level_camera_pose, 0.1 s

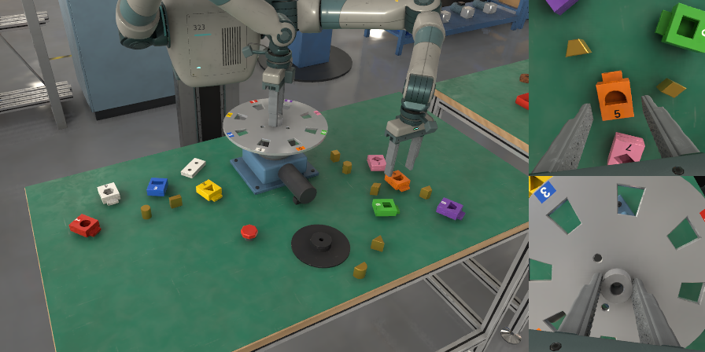R 47 711 1194, -1 100 0, 31 0 95, 40. L 414 835 1127, 0 100 1, -89 0 -45, 66. Base. Camera 1717, 1 61 79, 100 -2 0
R512678548499600500531500595040 L603709532500600501411500455066 B500500500

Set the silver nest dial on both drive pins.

R512677549500600500532500595029
